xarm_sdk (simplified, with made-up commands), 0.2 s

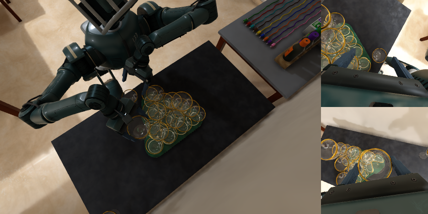R 499 -175 378, 51 26 -82, 46 -89 1, 87. L 298 -76 283, 13 -47 -87, -96 -29 1, 104. Base. Camera 665 -207 1044, -26 21 -94, 61 79 1
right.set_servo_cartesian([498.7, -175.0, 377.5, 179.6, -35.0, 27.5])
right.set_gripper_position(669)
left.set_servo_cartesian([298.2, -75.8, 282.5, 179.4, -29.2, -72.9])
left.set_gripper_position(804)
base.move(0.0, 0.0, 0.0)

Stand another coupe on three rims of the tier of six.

right.set_servo_cartesian([480.3, -131.0, 407.0, 179.5, -34.9, 33.1])
right.set_gripper_position(635)
left.set_servo_cartesian([271.0, -89.6, 241.4, 179.5, -27.0, -77.6])
base.move(-0.2, 0.0, 0.0)
